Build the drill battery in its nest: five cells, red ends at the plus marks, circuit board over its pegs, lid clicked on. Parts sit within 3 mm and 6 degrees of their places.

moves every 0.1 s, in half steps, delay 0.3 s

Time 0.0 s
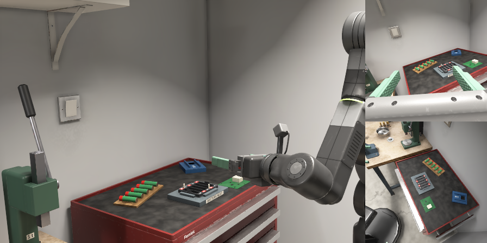C509 R528563491447507584584511552110e604488474

hold
B501502497
B504506487
R500500500 B509513474
B513519462
B517525452
B521529442
B524533434
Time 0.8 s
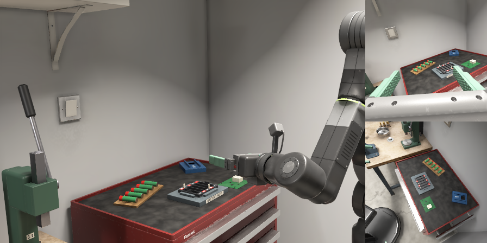C509 R525563494453507588588511546110e600488471

B526535428
B527537424
B527537423
B527537424
B526536427
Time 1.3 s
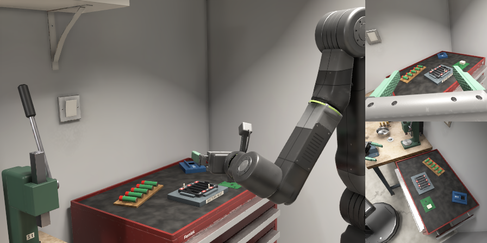C509 R516563505476507597597511523110e583488465

B524533432
B521529440
B518525449
B514520460
B510515471
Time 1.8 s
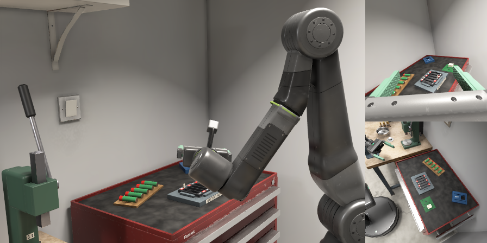C509 R509563519502507600599511497110e564488463

B505508484
hold
hold
hold
hold
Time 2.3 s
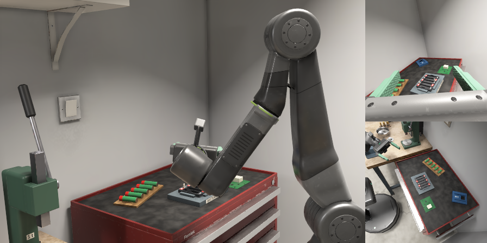C509 R508563525512507599599511488110e557488464

hold
hold
hold
R499502504495506511500
R493506509491512525500
R490510512487518538500
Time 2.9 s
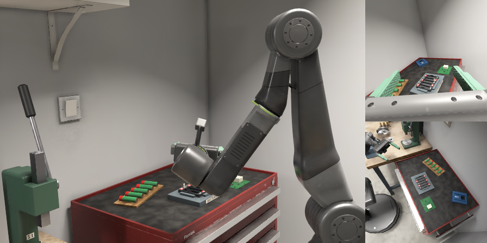C509 R508563525511507599599511488110e557488464

R487512515485522548500
R485512517485528554500
R483514516484532558500
R481514517485534560500
R481514516488536559500
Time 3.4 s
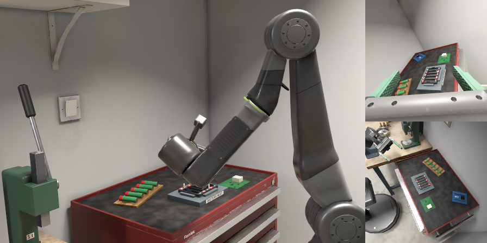C509 R505566528523525594585542468110e556488465

R481514516488538557500
R481514516488540557500
R481512517491542556500
R479512517493542554500
R479512515493544554500
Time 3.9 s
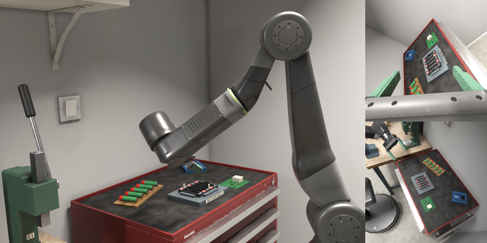C509 R500570532533552579535571439110e554489467

R479512515492546552500
R479512515492548552500
R477512514494548550460
R477510514495550548460
R477510516493550548460
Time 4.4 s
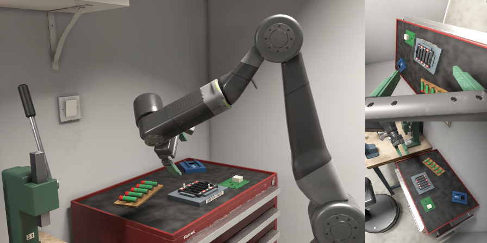C509 R493574537531574560470568432110e551490471

R477510516494552546460
R475510514492552545460
R475510516492554545466
R475508516492554543500
R475508516491554541500
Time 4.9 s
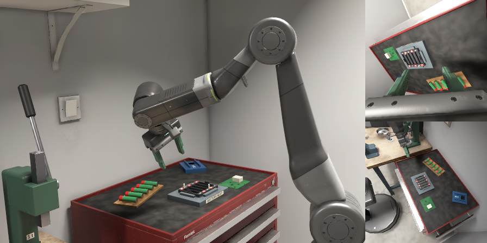C509 R486577541520589542418539457046e549491475

R475506516490556543500
R475506516489556540500
R475506516487556540500
R472508517487558540500
R472506517487558538500
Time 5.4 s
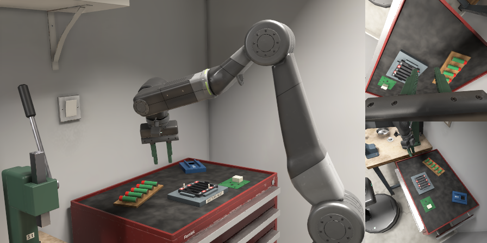C509 R479579545501596527400500505033e549492479

R474506518485556537500
R474504518483556539500
R474504518481556538500
R474504518482556536500
R472502519480556536500
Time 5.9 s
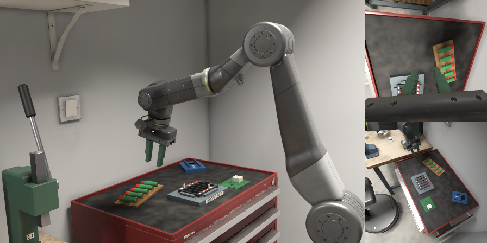C509 R471581550479596519423472557033e549492483

R474502520477556537500
R474502520477556537500
R474502520477554537500
R474502520475554539500
R476504520473552538500
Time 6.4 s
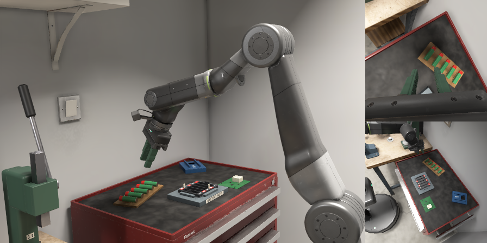C509 R463583556456588517474469592033e549493486

R478502519474546534500
R481500516477540529500
R487498511483530522500
R492498506489520516500
R497500503495510509500
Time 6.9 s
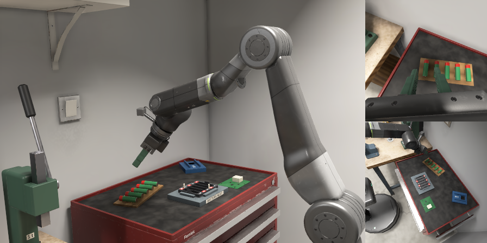C509 R456584561439576522525493597033e548494489

hold
R501498498500500500500
hold
hold
hold
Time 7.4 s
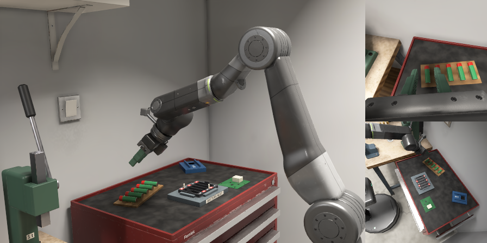C509 R455584562435572524535500594033e548494489

hold
R503498497
R505498497
hold
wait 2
R501502498
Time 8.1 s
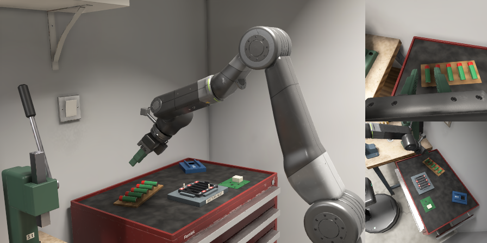C509 R455584562435573524535500594033e548494489

R501514498e500516500
R502530499e501534498
R502544499e500544500
R502550499e497544503
R502548499e497542503
R502540499e500540500
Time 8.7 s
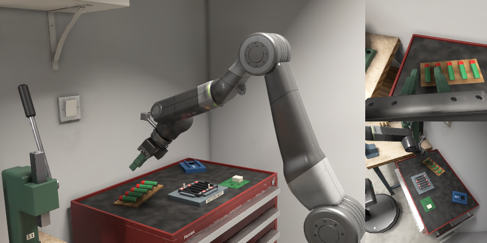C509 R455590562435573524535500594033e548500489

R502536499e501540498
R501538498e500542500
R501536498e500542500
R501528498e503540497
R502512499e505524497
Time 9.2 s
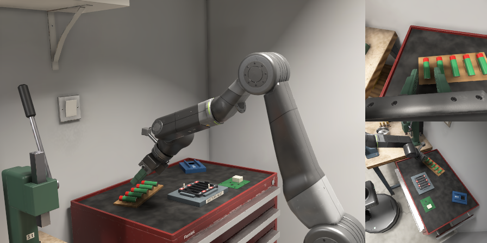C509 R455602562435573524535500594033e548511490

hold
hold
hold
hold
R489516503
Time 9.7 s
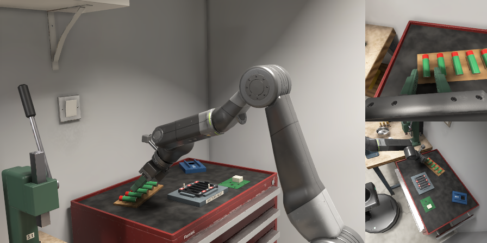C509 R455606562435572524535500594033e549517489

R475534508
R475540508
R486530505
R496518501
R500510500
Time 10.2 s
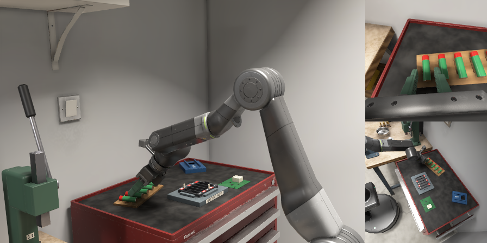C509 R451612564436573524534500594033e543519492

hold
R502500499
R502500499500502500467
hold
R501498498500500500500
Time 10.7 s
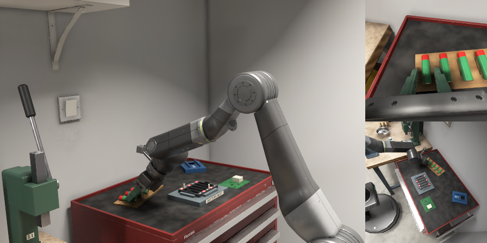C509 R450615564435573524535500594033e542520493

hold
hold
hold
hold
hold
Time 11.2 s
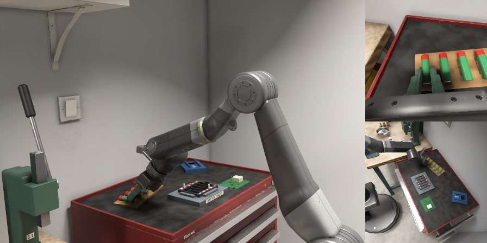C509 R450615564436573524535500594017e542520493

R502476499
R506450500
R527430501499504498500
R553426504499510496500
R583444508497514495500
R603470512496516493500
R610488516496516493500
R612496514496518493500
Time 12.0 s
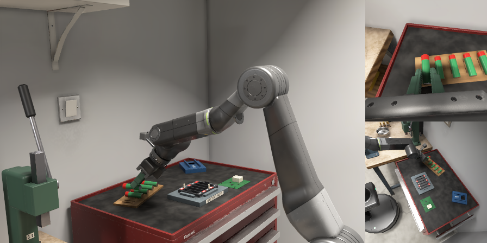C509 R458601565438574527539500592017e553515487

R615500513496518493500
R611504512496518491500
R601518511496516493500
R585530509497514495500
R554536507499508496500
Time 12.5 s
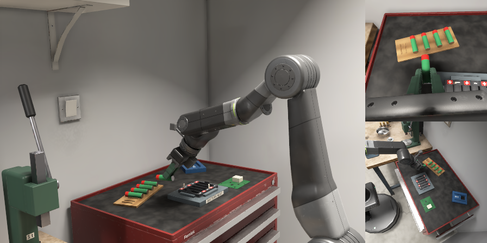C509 R487598569448579532553501585017e567510481

R527534501499504496500
R508522500
hold
hold
hold
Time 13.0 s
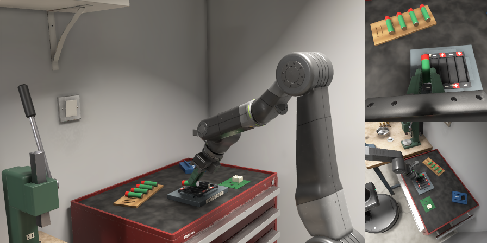C509 R503606571454582535561500580017e569510481

R501506498
R501514498501500502500
R498514499
R498510499503500503500
R500508500505500505500
R502506499506500508500
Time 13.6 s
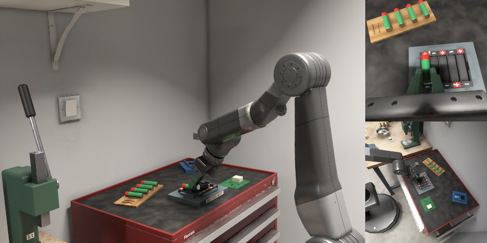C509 R503609571454581535561500580017e568510482

R502506499508500510500
R501506496508500510510
R501504496505500505509
hold
hold
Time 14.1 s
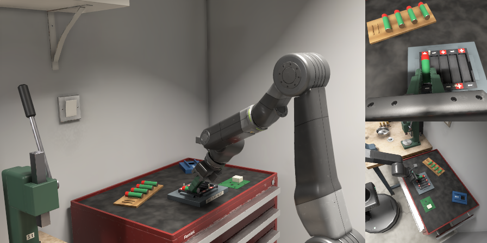C509 R503611571448576539561500580017e568510482

hold
hold
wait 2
R501476498
R494456498
R460452501500494500500
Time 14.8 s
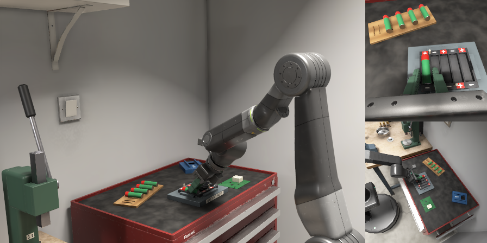C509 R503611571447575540561500580026e568510482

R424464504499488502507
R399480505501484502500
R393494504501480502500
R391500503501478502500
R393502504501478504500
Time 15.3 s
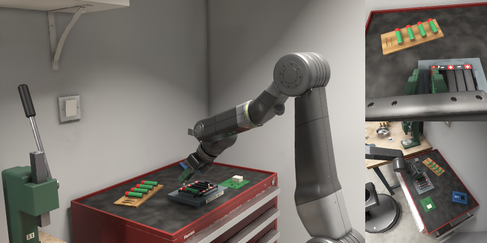C509 R489602572444574536555500584026e565511483

R401506504503478505500
R415510501501480502500
R440512500501486502500
R463516498501492502500
R485510500
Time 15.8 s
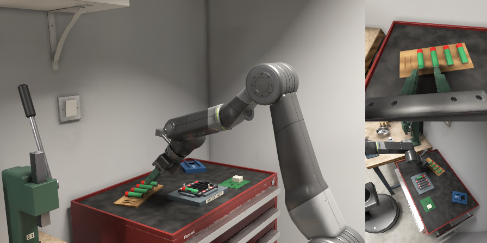C509 R462604573436573525537500593033e550517493

hold
hold
R502498499
R501502498
R491516502
R482532505500502500500
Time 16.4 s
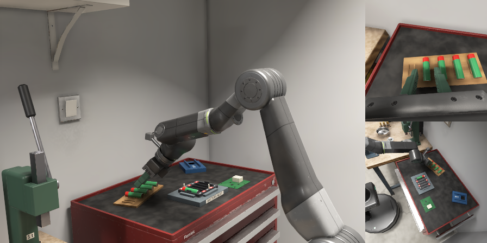C509 R456606573435572524534500594033e547519495

R482536505
R489530503
R496518499
R499512498
R501504498
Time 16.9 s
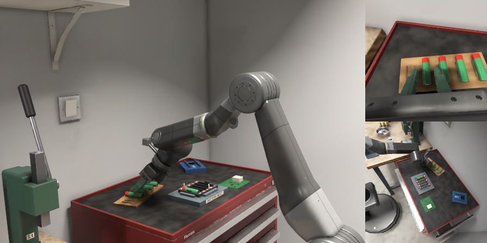C509 R453613574435572524535500594033e542522498

hold
R502498499500500500467
hold
hold
hold
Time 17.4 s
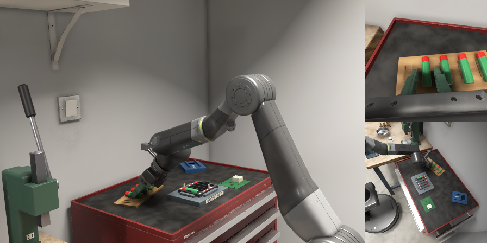C509 R453615574435572524535500594033e541523499

hold
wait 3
R502474499
R506448500
R531430502499504498500
R561428504497510497500
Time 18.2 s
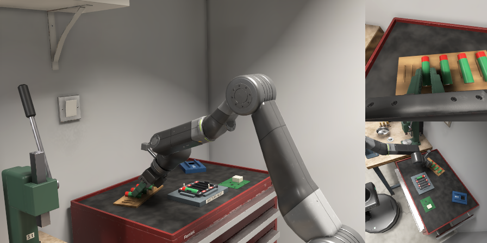C509 R453615574435572524535500594017e542522498

R591446509497514495500
R609472511498516493500
R613492512498518493500
R615498511496518493500
R617502512496518491500
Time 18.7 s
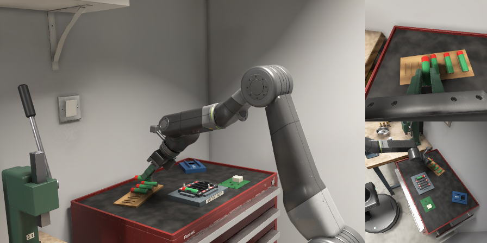C509 R467599576439574528542501591017e555515491

R617504512496518491500
R606516508496518493500
R589528508495514495500
R557538505497508495500
R529536502499504498500
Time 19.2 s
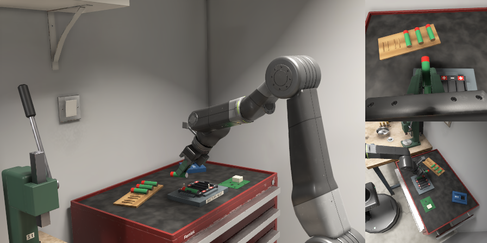C509 R498600579449579534556500583017e567511485

R511522499
hold
hold
hold
hold
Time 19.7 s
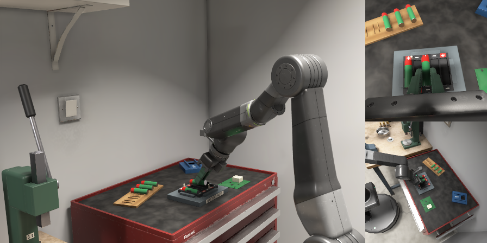C509 R509607581453581535561500579017e568511487

hold
R499500498
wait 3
R501504498
R501510498502500501500
R500510500
R500508500503500503500
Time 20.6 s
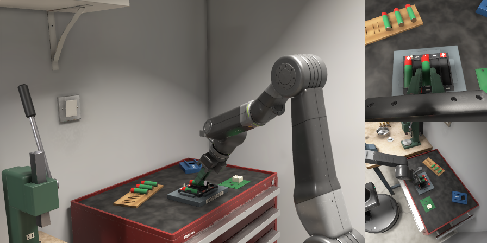C509 R508608581453581535561500580017e568511487

R500506500504500507500
R501506498506500508500
R502506499508500508500
R503506497508500508510
R501502496505500505509
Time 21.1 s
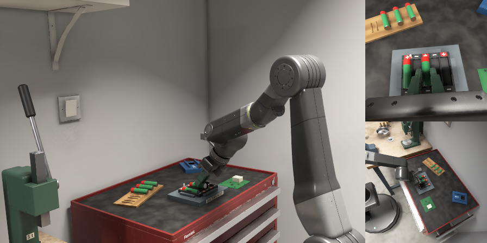C509 R508610581451578537561500579017e568511488

R501500498
hold
hold
hold
hold
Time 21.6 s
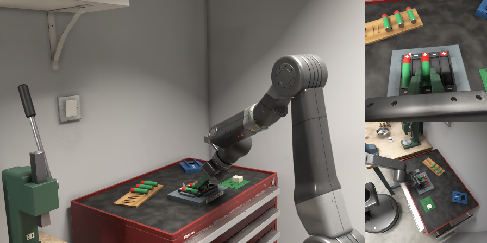C509 R509612581447574541561500579026e568511488

hold
R501476498
R492454498
R459452499502494501500
R420464503501488502507
R398482503499484502500
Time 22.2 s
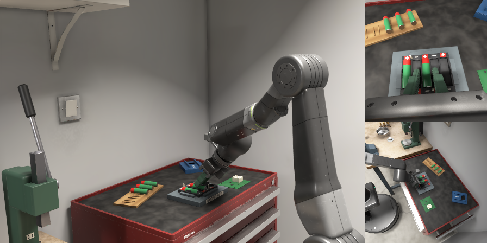C509 R508607581447575541561500579026e569510486

R391492503501480502500
R389498503503478503500
R392502501501480504500
R401506499501480504500
R413508501501480502500
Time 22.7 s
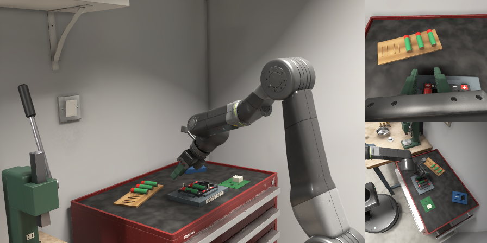C509 R482602582440573533548500588033e559514492

R438512499501484502500
R463516500501492502500
R486510498
hold
hold
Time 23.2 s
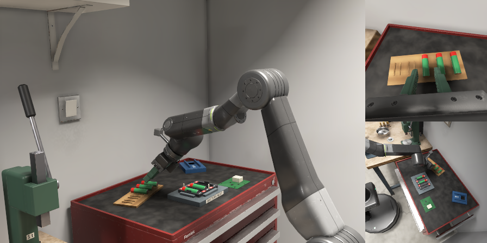C509 R462606582435572524535500594033e548520499

hold
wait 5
R491518504
R481534507
R481538507
R489528503
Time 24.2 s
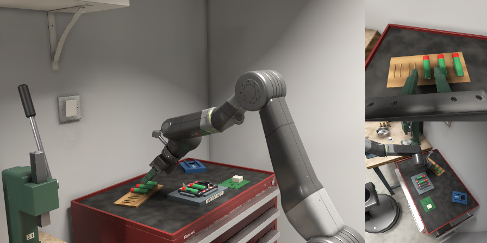C509 R461606582435572524535500594033e547521501

R496518501
R500512500
hold
R501500498
R501498498500500500467
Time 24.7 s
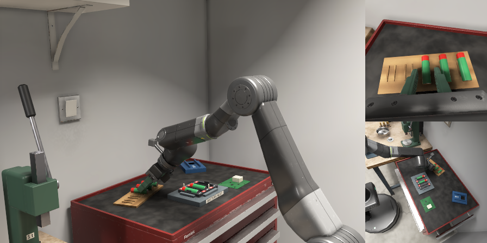C509 R457615584435572524535500594033e543524504

hold
hold
hold
hold
hold
hold
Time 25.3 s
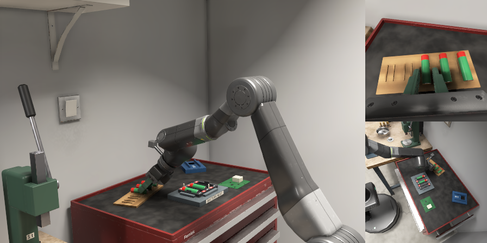C509 R457615584435572524535500594017e542524504

hold
R502474499
R511450499
R539434500499506498500
R569436505499510496500
R596456506497514495500
R610480508498516493500
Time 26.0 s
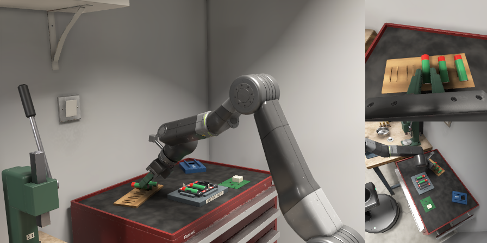C509 R461607584436572525536500593017e547521501

R614494507496518493500
R616496507496518493500
R618498508496518493500
R616502507496516491500
R606510507496516493500
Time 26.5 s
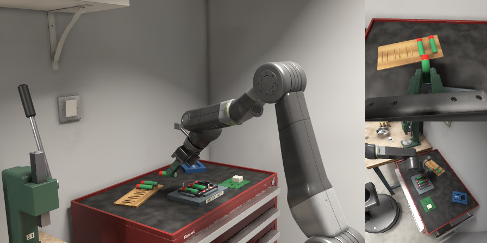C509 R489601586444576532550500587017e561514493

R592518505497514495500
R563528503497508495500
R533530501499504498500
R512520501
hold
